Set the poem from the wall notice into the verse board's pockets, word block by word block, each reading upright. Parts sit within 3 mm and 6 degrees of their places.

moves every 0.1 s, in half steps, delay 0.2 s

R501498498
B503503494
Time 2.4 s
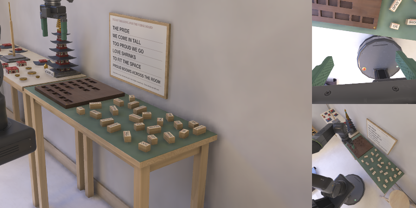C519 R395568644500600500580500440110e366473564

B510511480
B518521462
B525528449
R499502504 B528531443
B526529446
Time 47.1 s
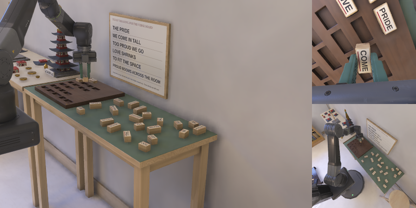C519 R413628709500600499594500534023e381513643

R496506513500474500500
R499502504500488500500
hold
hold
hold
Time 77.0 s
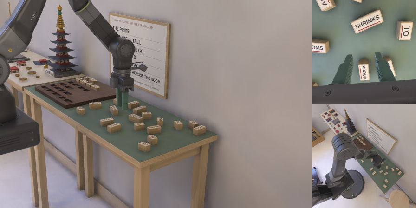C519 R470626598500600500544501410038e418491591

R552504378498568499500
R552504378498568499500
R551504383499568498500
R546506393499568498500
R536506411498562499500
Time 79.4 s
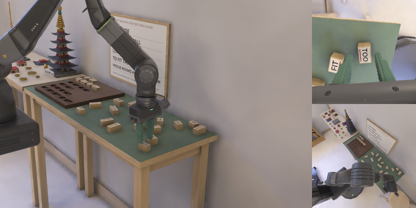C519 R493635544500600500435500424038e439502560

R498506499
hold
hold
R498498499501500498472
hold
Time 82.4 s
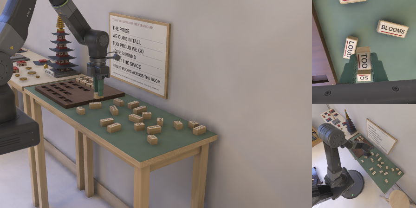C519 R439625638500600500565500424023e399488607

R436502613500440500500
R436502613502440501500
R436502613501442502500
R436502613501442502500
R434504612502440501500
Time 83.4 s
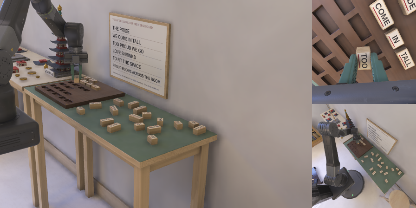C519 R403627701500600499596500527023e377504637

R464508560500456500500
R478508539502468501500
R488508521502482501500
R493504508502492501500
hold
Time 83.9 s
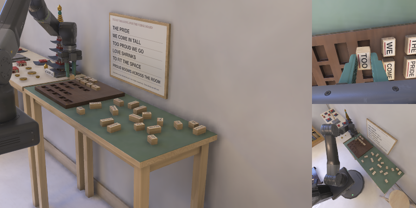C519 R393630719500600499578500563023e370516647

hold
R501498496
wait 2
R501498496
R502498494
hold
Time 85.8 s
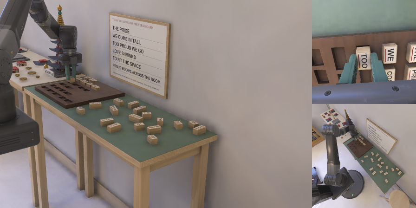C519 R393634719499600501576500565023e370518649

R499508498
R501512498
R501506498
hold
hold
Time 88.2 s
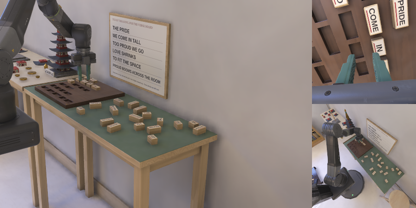C519 R416628698500600502587499549030e382507638

R595494411501528498500
R595496411501528498500
R595496411501528498500
R595494411501528498500
R595496411500528500500
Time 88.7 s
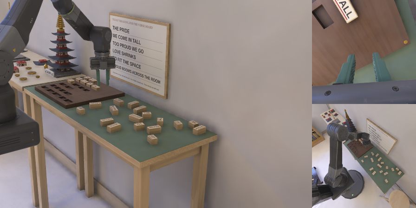C519 R443627674501600502597498524030e397501627

R595496411502528501500
R595498411501526498500
R595498411501526498500
R594498413501528498500
R595500411501528498500
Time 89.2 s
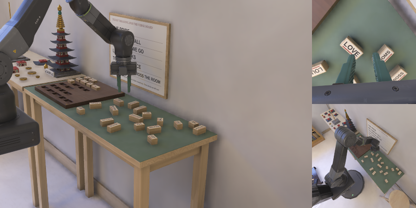C519 R469626650502600503600498498030e412500615

R594500413501528498500
R594500413502528499500
R594502413502528501500
R595502411500528500500
R592502412501528498500
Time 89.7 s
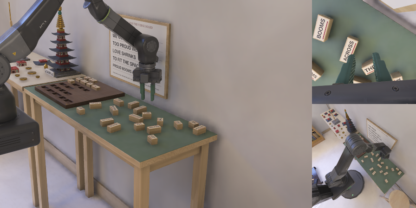C519 R496627625503600504596498471030e428504603

R592502412502526499500
R594504413502526499500
R594504415501528498500
R589504417501528498500
R581504423502528501500
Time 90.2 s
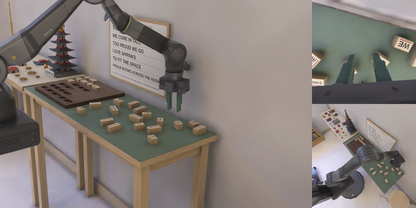C519 R523628601504600505585499447030e443514590

R567504436502524501500
R552504451501520498500
R534506468501516498500
R520506483501510498500
hold
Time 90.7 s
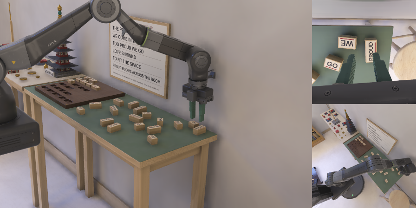C519 R542630583505600505570500429030e455528580

R499498498
hold
R498498499
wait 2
R497498503
R494498505
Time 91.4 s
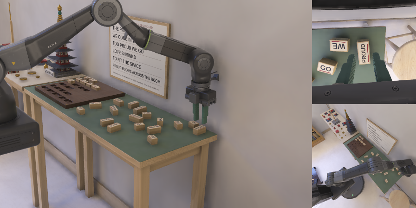C519 R544631582506600505568500427030e457530578

hold
hold
hold
R498508499500500500505
R499520498
R501530498
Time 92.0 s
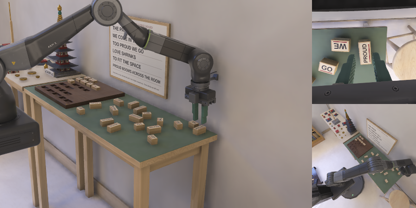C519 R543631582506600505568500427030e457530579

R500532500
R499524502
R498514501
hold
hold
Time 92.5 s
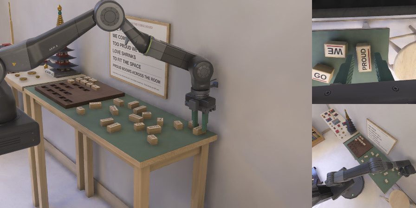C519 R544638582506600505568500427035e459535579

R498496499500500500475
hold
hold
hold
hold
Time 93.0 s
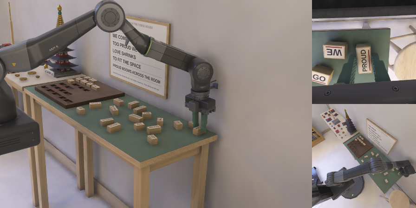C519 R544639582506600505568500427023e459535579

hold
R498486499
R493470502
R477454514
R455446533
R431454559500504500500
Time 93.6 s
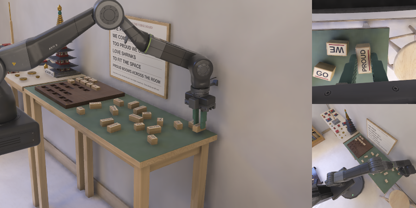C519 R543635583506600505568500427023e458533579

R411472578499512502500
R402486586499520502500
R400492587499528502500
R400492587499532502500
R400492587499534502500
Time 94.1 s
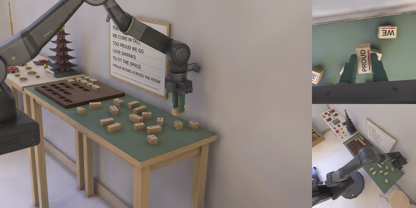C519 R521627601506600504559500419023e445515587

R399494589501534502500
R399496589501534502500
R400496587499534502500
R402494588500534500500
R402496588500534500500
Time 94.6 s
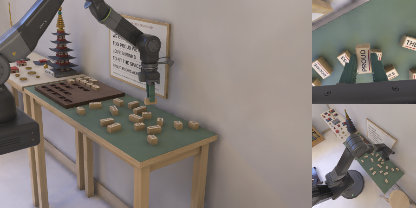C519 R494626626506600502530500405023e429504601

R402498588501534502500
R400500586501534502500
R402498586500534500500
R402498588500534500500
R402500588500534500500
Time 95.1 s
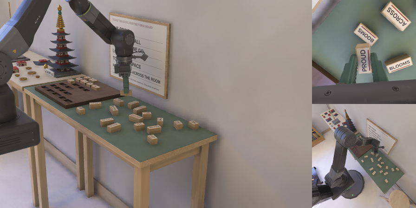C519 R467625650506600500498500400023e412499614

R402502586500536500500
R402502586502536501500
R402504588502534501500
R402504586500534500500
R402504586500534500500
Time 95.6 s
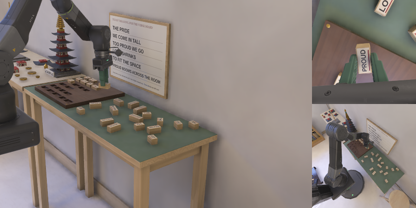C519 R439626675506600497465500406023e396500626

R402504586502534501500
R408504581500534500500
R414504575500534500500
R428506562501530498500
R445508546501526498500
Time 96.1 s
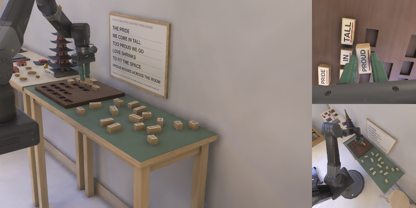C519 R413627699505600494437499423023e381507638

R466508530502518501500
R481508515502510501500
R492504506
R498500501500502500500
hold
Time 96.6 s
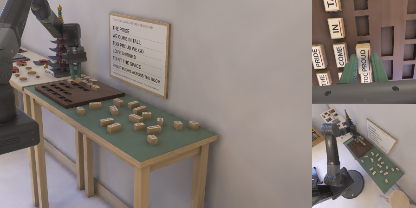C519 R402630709505600494424500435023e373513645

hold
hold
R499498496
R502498494
R502498494
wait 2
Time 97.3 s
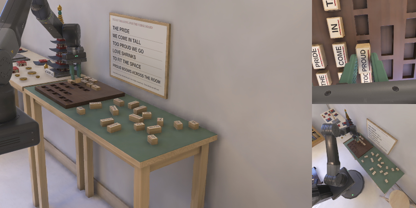C519 R402630709505600494423500436023e373513645

hold
R501502498
R501508498
R499510498
R499508498
R499506498
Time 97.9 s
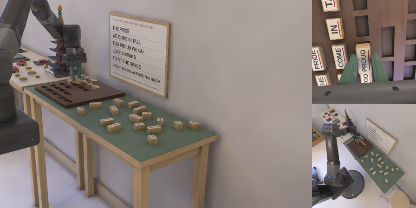C519 R402632709505600493423500436023e373514645

R501506498
R501508498
R501508498
R499508498
R499508498
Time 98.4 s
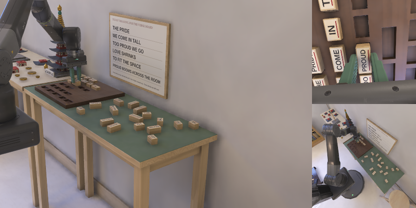C519 R402634709505600494423500436023e374515646

R499508498
R501508498
hold
hold
R501498498500500500515
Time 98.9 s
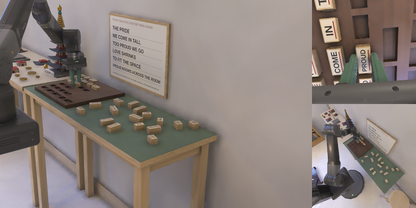C519 R402637709505600493423500436023e374517647

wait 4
R499498498
hold
hold
hold
R501486498
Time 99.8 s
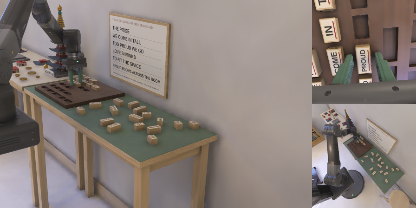C519 R402637709505600493423499436038e374517648

R506472493
R526464474
R551464452502500499500
R576472432505502497500
R592482419505502497500
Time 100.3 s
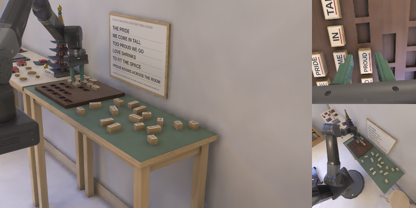C519 R406631705505600494423500436038e375514645

R600490413505502497500
R600492413506502495500
R598492412506502493500
R598492412506502495500
R598494412506500495500
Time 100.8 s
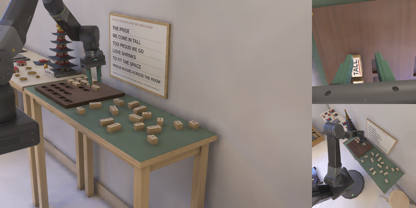C519 R432628683508600499422506437038e388503633

R598496412506500495500
R598496412504502495500
R600496413504502495500
R600498413506502495500
R598498412506502493500
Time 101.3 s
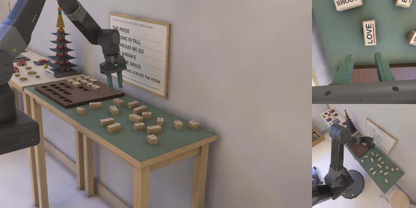C519 R460627659512599504422512439038e403499620

R598498414506502493500
R598500414506502495500
R600502413506502495500
R600502414506502495500
R598502414506502495500
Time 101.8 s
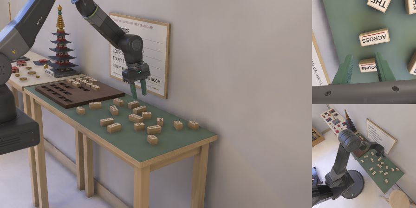C519 R488627635516598510422519441038e419500607

R598502414506502495500
R598504414506502495500
R598504414506502495500
R592504419506502495500
R586504425506502495500
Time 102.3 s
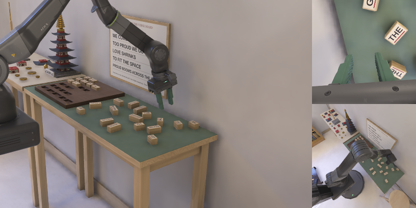C519 R515628611520597515421525443038e436506593

R572506438506502495500
R555508454506502495500
R536508471
R519508485
R507504496501500498500
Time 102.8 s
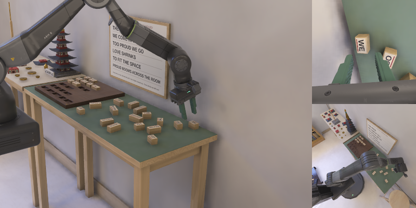C519 R536630594523595520421530446038e448516581

hold
hold
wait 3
R495498503
hold
hold
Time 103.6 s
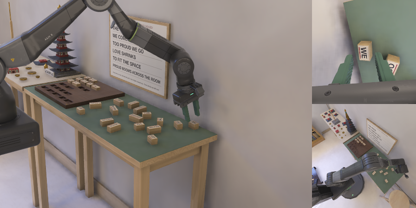C519 R538632593524595520422531446038e450519580

hold
R501508502
R503518503
R505528504
R507528504
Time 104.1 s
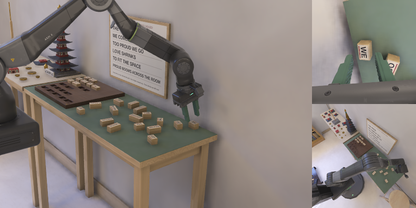C519 R538632594524595520422531446038e450519580

R505522506
R501514504
R499504502
hold
R498498499
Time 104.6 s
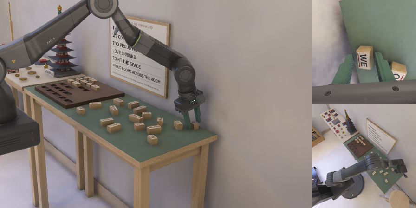C519 R540639595524595520422531446038e453525581

R498498499500500500472
hold
hold
hold
hold
hold
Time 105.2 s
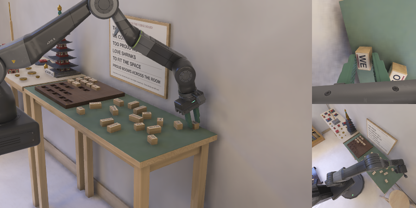C519 R540639595524595520422531446026e453525581

hold
hold
R494490498
R488476497
R472456504
R454442516
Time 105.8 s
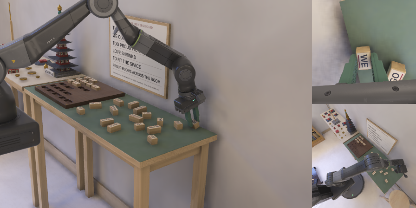C519 R539638594524595520422531446023e453524581

R429450542497490497500
R413470564493478496500
R402484578487460496500
R402490580481442494500
R402492580479432492500
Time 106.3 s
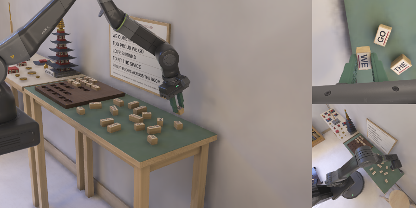C519 R522627605524595520429531436023e441509585

R402492580479430492500
R401494582481428494500
R401494582480428496500
R402496580482428497500
R404496580483428495500
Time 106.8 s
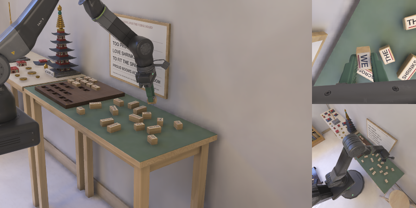C519 R495625627519597515487517402023e426500598

R404498578484428497500
R402498580484428497500
R404500580486428498500
R404500580485426500500
R404500578485426500500
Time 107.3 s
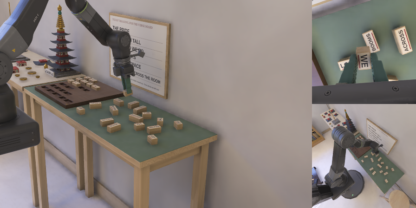C519 R468625650514599509554500416023e411497611

R402502580487428500500
R402504580489428501500
R404504578489426503500
R404504578489426503500
R404504578491426504500
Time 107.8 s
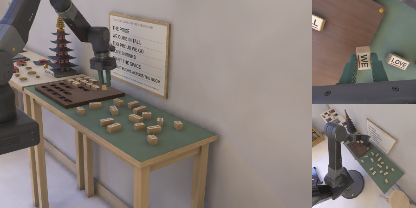C519 R441626672509599505596492472023e396498623

R409504576492426506500
R416506567492428506500
R430508555493434504500
R446510543494444505500
R465510527496460505500
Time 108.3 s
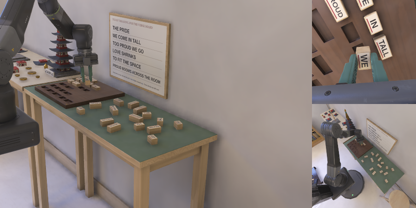C519 R417628693504600499591497541023e383504634

R482510513499476504500
R493504504
R498500499500498500500
hold
hold
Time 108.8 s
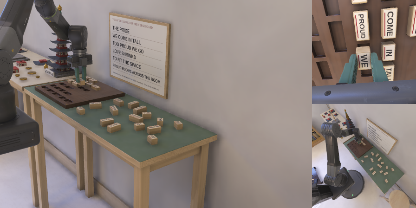C519 R410630699502600498577500564023e379508639

hold
hold
R501498496
R504498495
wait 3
R499500498
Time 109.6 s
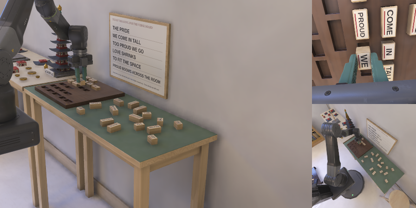C519 R410630698502600497577500564023e379508639

R499504498502500499500
R499508498503500497500
R501508496501500496500
R501508498501500496500
R501508498
R501508498
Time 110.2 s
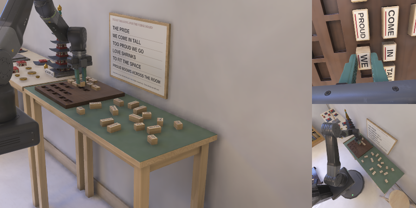C519 R410632698504600498577498564023e379508640

R501508498
R499508498
R499508498
R501508498
R501508498
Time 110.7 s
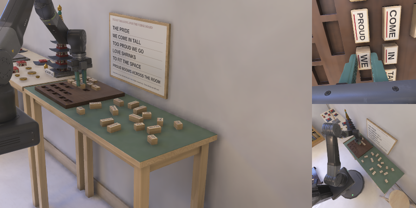C519 R410635698505600499577497564023e379510641

R501506498
hold
hold
R499498498500500500515
hold
hold
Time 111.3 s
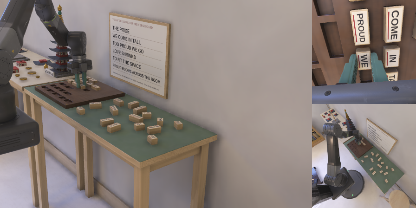C519 R410637698505600499577497564023e379511642

hold
hold
hold
R501486498
R504474493
R524464476
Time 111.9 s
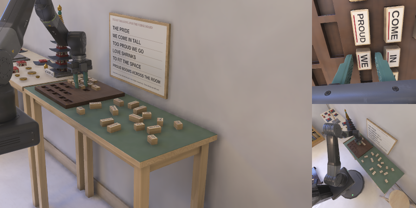C519 R410637698505600499577497564038e379511642

R546462455502502501500
R569470435502504501500
R583482422500506500500
R589490416499508502500
R592492414499508502500
